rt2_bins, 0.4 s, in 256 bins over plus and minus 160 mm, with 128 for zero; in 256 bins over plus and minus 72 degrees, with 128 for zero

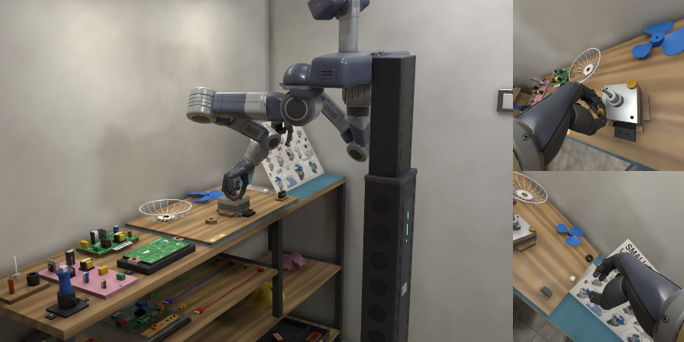R 406 -237 1042, 0 0 -100, 98 21 0, 29, tips 15 25 124, 24 69 125, 6 69 125, -10 41 66, -21 39 59. L 404 80 909, -1 0 -100, -84 -54 1, 11, tips 16 -34 124, 23 -61 125, 6 -60 124, -9 -40 63, -21 -39 56. Base. Camera -680 1646 1476, 52 -82 -24, -84 -53 -2

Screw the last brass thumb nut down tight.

0 128 129 128 128 128 128 178 128 128 128 128 128 128 128 128 128 128 128 128 128 128 128 128 128 128 127 127 64 255 127 132 130 129 126 128 128 127 129 128 128 126 128 128 126 128 128 128
